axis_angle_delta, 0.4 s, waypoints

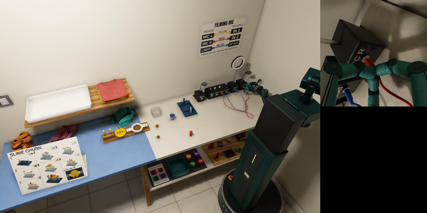R 311 693 844, 2 74 -67, -1 -67 -74, 2, tips 0 -5 134, 10 6 137, -9 5 137. Base. Camera -1076 -577 2196, 27 69 -68, 92 -38 -2

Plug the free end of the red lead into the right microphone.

position: 0.0 1.3 0.2; rotation: 0.21 0.58 -0.79 0.7; gripper: 0.0; thumb: 0.0 0.4 -0.3; index: -1.1 -0.6 -0.8; middle: 1.3 -0.7 -0.9
